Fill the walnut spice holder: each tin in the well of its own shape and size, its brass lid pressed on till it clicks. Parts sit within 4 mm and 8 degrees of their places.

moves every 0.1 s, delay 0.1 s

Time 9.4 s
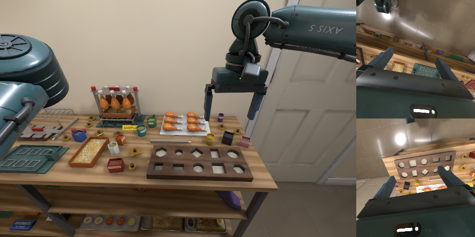C533 R534553328500600500400500494110e598508289 L373555283500600499400500495110e445514299 E497532

hold
R506500498
R516500494
R529500489
R540500484
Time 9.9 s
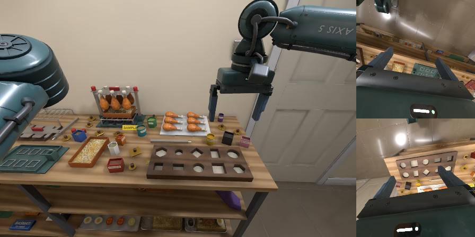C533 R539553327500600500400500494110e601509288 L373555283500600499400500495110e445514299 E497532

R547500482
R550500481e536514467
R551500480e534515464
R552500480
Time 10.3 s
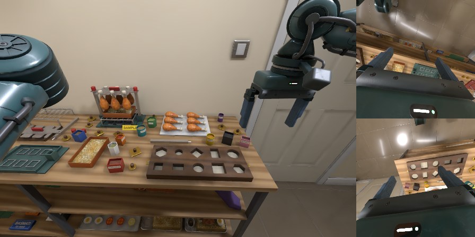C533 R561553318500600500400500494110e619516273 L373555283500600499400500495110e445514299 E497532

R551500480
R551501480
R550501480
R548500482
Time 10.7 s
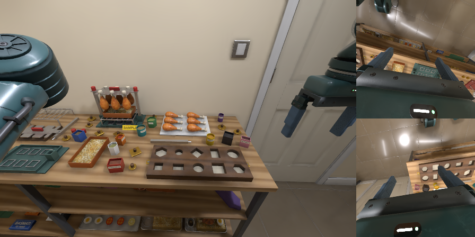C533 R582553310500600500400500494110e629527258 L373555283500600499400500495110e445514299 E497532

R542500485e512518472
R531500489e507508478
R517500493e504502485
R507499497
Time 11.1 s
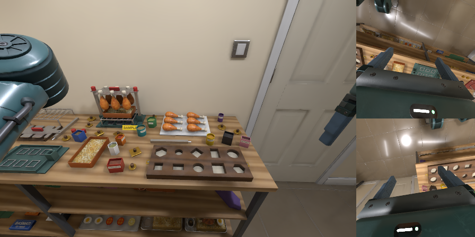C533 R596553305500600500400500494110e633532249 L373555283500600499400500495110e445514299 E497532

hold
hold
hold
hold
L499501498499501500500
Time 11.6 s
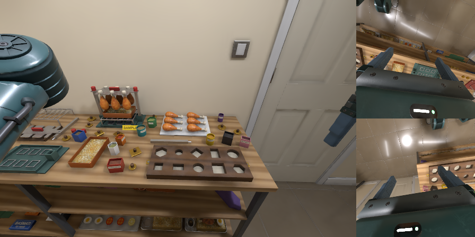C533 R596553305500600500400500494110e633532249 L373555283500600499400500495110e445514299 E497532

L498502494497502500500
L496503489494502499500e493507503
L494503485492503499500e490511504
L493504482490504499500e488514505
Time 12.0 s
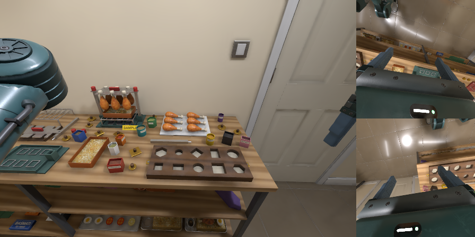C533 R596553305500600500400500494110e633531249 L372556278501600492400501498110e443517300 E497532

L493504478488506498500e487516505
L492502473486506497500e484518505
L492501468484506496500e481522505
R500500500 L492499466482507494500e478525504
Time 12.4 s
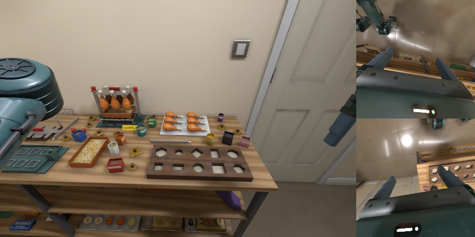C533 R596553305500600500400500494110e633532249 L369557267504596472400505506110e436525302 E497532

L493496464480508493500e477529503
L494491461478507491500e475531501
L496486460477506489500e473535499
L497481460476505487500e470538496
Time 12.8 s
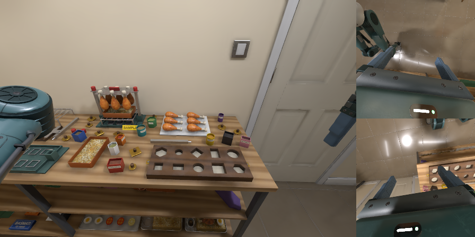C533 R596552305500600500400500494110e633531249 L366553252511582444403522512110e426537302 E497532

L500475461474504485500e471539493
L503469465474502482500e470538489
L506463471474499480500e467540484
L509458478474495480500e468540480
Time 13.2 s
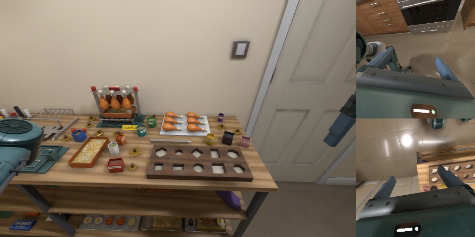C533 R596553305500600500400500494110e633532249 L367540237527552419412548502110e413553298 E497532

L513456487473492479500e468539476
L516453498474488478500e467539470
L519453510476484479500e466536465
L521456522478479481500e466530461
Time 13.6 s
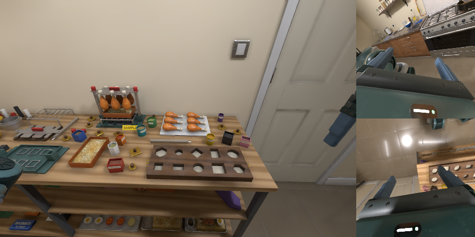C533 R596553305500600500400500494110e633532249 L374521236551508414433567467110e399569286 E497532

L524459535479475484500e466524457
L527464549480471490500e466516454
L532470562481469497500e465504454
L537478570484469505500e467491459
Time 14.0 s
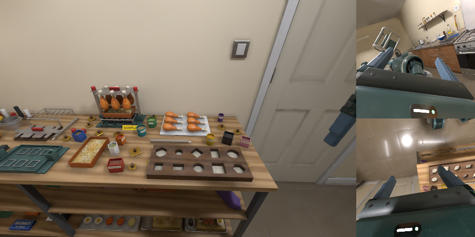C533 R596552305500600500400500494110e633531249 L383507252576479438461562432110e389576272 E497532

L538486569487472512500e471479468
L536493563489475516500e476473476
L531500555490477518500e480471480
L525506551492478519500e482470479
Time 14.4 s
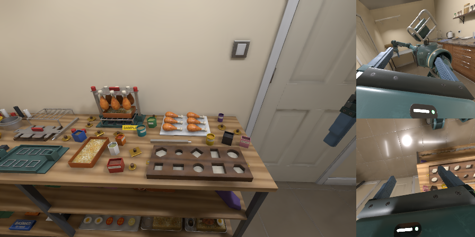C533 R596553305500600500400500494110e633532249 L400503283597490479485541410110e375566256 E497532

L517513547493479520500e484469479
L508521544494479520500e487472479
L498528540494478520500e488473477
L488533535494479520500e490476475
